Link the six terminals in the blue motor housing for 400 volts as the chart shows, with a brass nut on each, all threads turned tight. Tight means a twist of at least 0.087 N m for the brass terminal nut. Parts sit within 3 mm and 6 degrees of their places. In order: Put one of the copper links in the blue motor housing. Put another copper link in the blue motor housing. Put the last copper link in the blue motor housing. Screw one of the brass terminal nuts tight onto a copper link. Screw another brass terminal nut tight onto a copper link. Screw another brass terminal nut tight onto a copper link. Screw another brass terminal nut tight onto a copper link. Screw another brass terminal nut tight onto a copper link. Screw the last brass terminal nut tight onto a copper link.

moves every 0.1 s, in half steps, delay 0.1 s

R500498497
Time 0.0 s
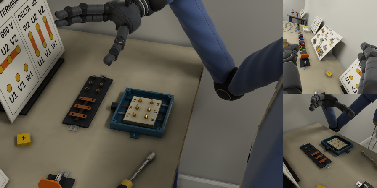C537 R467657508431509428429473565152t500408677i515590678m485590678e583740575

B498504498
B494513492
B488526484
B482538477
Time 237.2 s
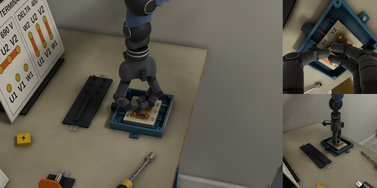C537 R501725523501600496596500529000t500489659i515511661m485507659e589591564

R494496497500600500500e513528512
R494496497500598500500t500502498
R494498497500598500500
R494498500500598500500e510524510
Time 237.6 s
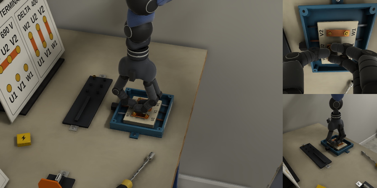C537 R500725523498600496591500458000t500489659i515511661m485507659e592596566

R494498500500598500500t500503497
R496496502503598500500
R496496502503598500500e504518507
R497496503500598500500
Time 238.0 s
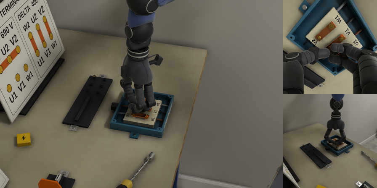C537 R499725524496600498541500409000t500489659i515511660m485507659e593600568

R500496503500598500500e503518506
R500496503501598501500
R501496501503598500500e497514503
R501496501500598500500
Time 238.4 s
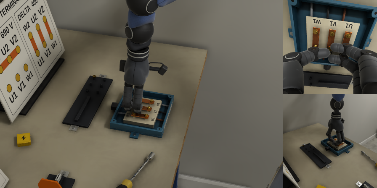C537 R499725525495600501472500404000t500488659i515510660m485507659e594604569

R503496503500598500500e494514500
R504498501501600499500
R506496500501598499500
R504496498501598499500e493514502
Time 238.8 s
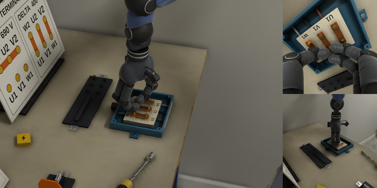C537 R500725526497600503416500445000t500488659i515510660m485507659e593606569

R506496497503598500500
R506496497503598500500e496512502
R505496494500600500500
R505496494500592500500e496498499
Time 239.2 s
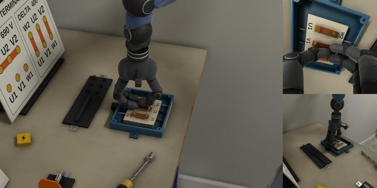C537 R501725526500600505401500513000t500488659i515510660m485507659e592609569

R503496494500580500500e493458490
R503496494500560500500e490444485
R501496496500530500500
hold
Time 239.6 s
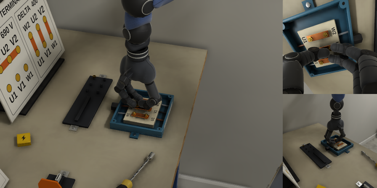C537 R502725526503600503420500560000t500488659i515510660m485507659e590603567

hold
R498494496t500503498i500498500
R498492496500494500500t500501499i500499500
R497490497500464500500t500499500i500501500e501490499
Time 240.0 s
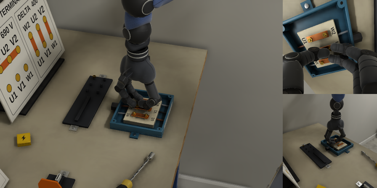C537 R502725526503600503420500560000t500488659i515510661m485507659e590602567

R496488499500428500500t500498499i500502499m500502500e501482496
R496488499500406500500t500497499i500504499m500504500e506482497
R496490499500400500500t500497499m500504500e506484497
R496496499500400500500t500498500m500504500e504488498
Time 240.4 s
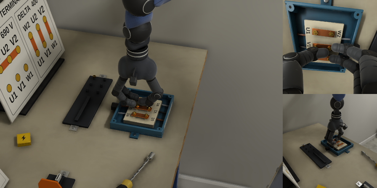C537 R501724526500600504401500513003t500485659i515513660m485510659e590598566

R494500497500400500500m500503501
R494498497500400500500e508490500
R496498496500398500500m500502501
R496496493500400500500i500499500e506486497
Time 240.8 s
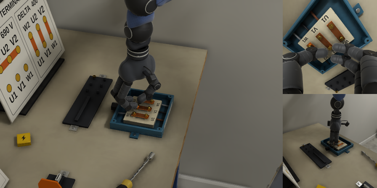C537 R500724526498600504417500444007t500484659i515515660m485513660e591595566

R497498492500400500500e501486496
R497498492500398500500e501484496
R498496493500398500500e501486496
R500496492499400499500t500501500
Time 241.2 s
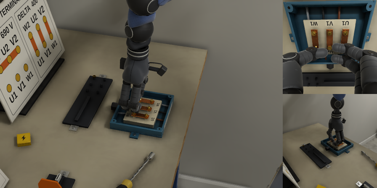C537 R499724525496600502476501403007t500484659i515514660m485514660e591591564

R501496490497398500500e501488496
R503498491499400501500e498486493
R504498493500400500500e498482493
R504498493500398500500e494484492
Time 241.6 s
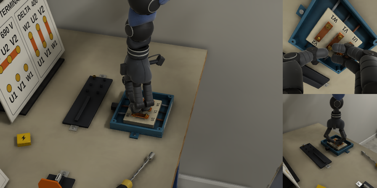C537 R499724523496600498546500411007t500485659i515514660m485514660e591588563

R504496493500398500500e493480490
R505496494500398500500e493478490
R507496496500398500500e488480489
R506496497500400500500e487480488
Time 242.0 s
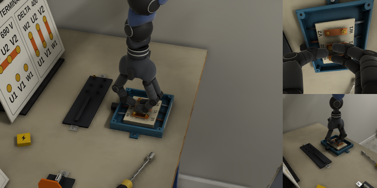C537 R500724523498600496594500466007t500485659i515514660m485514660e589583561

R506496497500400500500
R507498498500400500500e485478483
R506498500500400500500
R506496500500400500500e481472479
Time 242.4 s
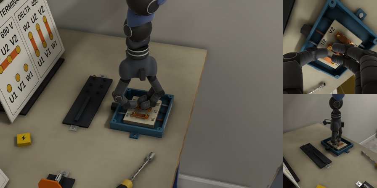C537 R501724523501600496593500537007t500485659i515514660m485514660e586578557

R504496501499398499500
R506496503499398499500
R503498503500400500500e481476479
R503502503500400500500
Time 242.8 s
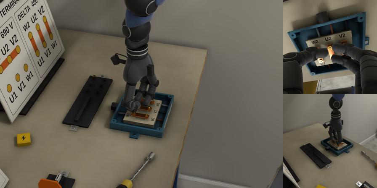C537 R502724524504600498544500590007t500485659i515514660m485514660e582571553

R502502504500406500500e486492489
R500502503500420500500e508528518
R501502501500442500500e518548533
R500500500500472500500
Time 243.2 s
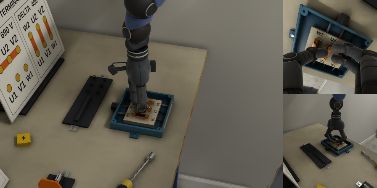C537 R502725525504600501483500599007t500485659i515514660m485514660e580570551

R500498497500492500500
R498496496
hold
R500496497500502500500t500505500i500495500m500495500
